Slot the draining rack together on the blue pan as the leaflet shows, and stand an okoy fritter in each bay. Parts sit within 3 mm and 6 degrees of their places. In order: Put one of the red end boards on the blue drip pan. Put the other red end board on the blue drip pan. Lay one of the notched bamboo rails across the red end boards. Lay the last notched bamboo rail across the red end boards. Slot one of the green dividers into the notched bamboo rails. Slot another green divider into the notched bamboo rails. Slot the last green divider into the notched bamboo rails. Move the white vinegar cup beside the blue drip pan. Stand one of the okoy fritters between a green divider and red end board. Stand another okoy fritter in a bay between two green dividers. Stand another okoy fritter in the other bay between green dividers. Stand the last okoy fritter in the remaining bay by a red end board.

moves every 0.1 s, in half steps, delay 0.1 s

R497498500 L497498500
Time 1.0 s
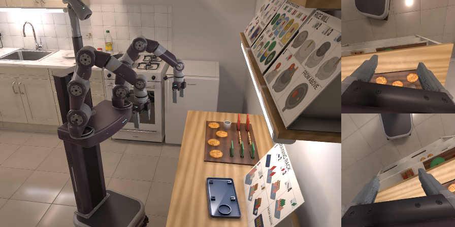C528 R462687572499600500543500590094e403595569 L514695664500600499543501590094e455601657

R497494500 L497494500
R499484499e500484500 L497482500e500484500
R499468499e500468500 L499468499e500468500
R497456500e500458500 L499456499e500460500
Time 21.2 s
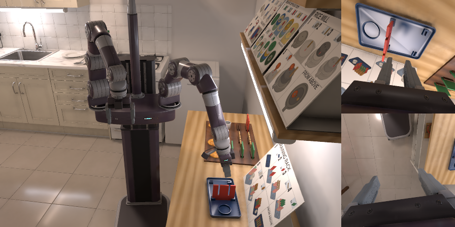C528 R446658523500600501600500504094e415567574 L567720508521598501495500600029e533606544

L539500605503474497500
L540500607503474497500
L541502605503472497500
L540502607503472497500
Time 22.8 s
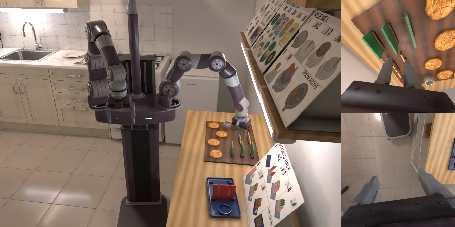C528 R446658523500600501600500504094e415567574 L606722600516596523424498565029e559607590

L540500604504474496500
L540498604504474496500
L540498604503472497500
L539500605503472497500
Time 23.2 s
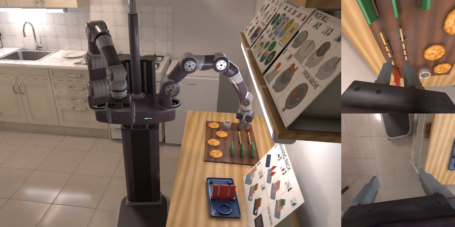C528 R446658523500600501600500504094e415567574 L616722623513595527413499548029e564612602

L540500604504474496500
L540498604504474496500
L537498601503474497500
L535500595503476497500
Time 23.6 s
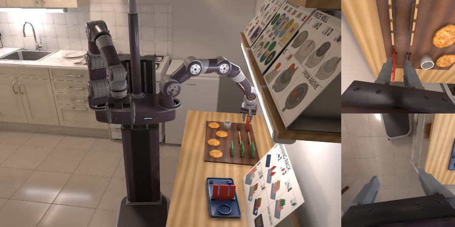C528 R446658523500600501600500504094e415567574 L625723645509595530404499530029e569621614

L529500577503482494500
L520500552502488496500
L510498529503492497500
L502498511
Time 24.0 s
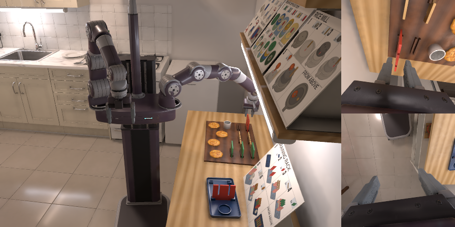C528 R446658523500600501600500504094e415567574 L632723662505595532401500516029e572633622

hold
hold
L499500499
L499506499
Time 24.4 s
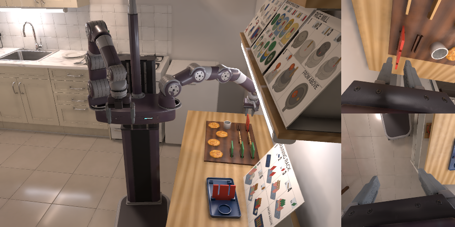C528 R446658523500600501600500504094e415567574 L632723663506594533401501514029e572634623

L500514500
L500526500
L497536500
L497530500500500500500
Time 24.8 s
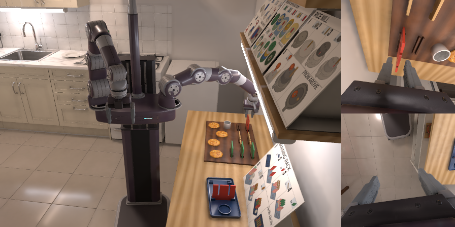C528 R446658523500600501600500504094e415567574 L632727663505594533401501514029e572638623

L500520500
L499508499
hold
hold
